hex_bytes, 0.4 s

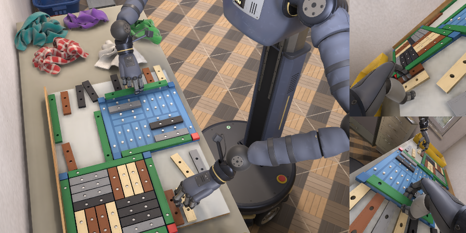R -146 1021 1086, 1 100 -3, 33 -3 -94, 19, tips 15 29 124, 24 63 125, 6 63 125, -10 43 56, -22 42 51. L 41 1034 610, -16 99 -5, 94 17 30, 36, tips 15 -21 125, 24 -72 125, 6 -72 125, -10 -40 66, -21 -39 59. Base. Camera 1810, 0 74 68, 100 0 0

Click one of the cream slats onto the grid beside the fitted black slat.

805809876800800800F3E8008008008008008008008008008008008008008008007FE87C8568008008009F0800800800800800800800800800800800800800800800800800800
